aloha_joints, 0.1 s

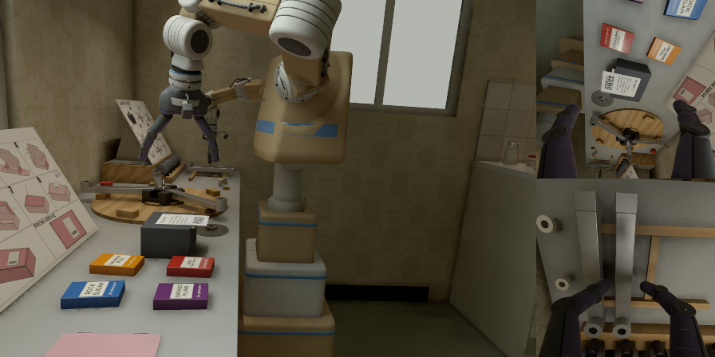R joints 100 68 -125 49 -71 19 -17, 314 -665 855, -1 0 -100, 0 100 0, 40, tips 0 -29 146, 0 28 146. L joints 157 80 -136 123 -84 28 -30, 289 391 1019, 9 -30 -95, 96 28 0, 126, tips 0 75 146, 0 -74 147. Torso joints 494. Base. Camera 166 1148 1125, -8 -98 -19, -100 7 6
[2.733, 1.392, -2.374, 2.150, -1.471, 0.488, -0.524, 1.00, 0.000, 0.075, 0.146, 0.000, -0.074, 0.147, 1.738, 1.195, -2.176, 0.864, -1.240, 0.339, -0.293, 0.31, 0.000, -0.029, 0.146, 0.000, 0.028, 0.146, 0.494, 0.000, 0.000, 0.000]

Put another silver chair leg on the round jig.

[2.733, 1.392, -2.374, 2.150, -1.471, 0.488, -0.524, 1.00, 0.000, 0.075, 0.146, 0.000, -0.074, 0.147, 1.714, 1.190, -2.174, 0.857, -1.220, 0.349, -0.287, 0.32, 0.000, -0.029, 0.146, 0.000, 0.028, 0.147, 0.494, 0.000, 0.000, 0.000]
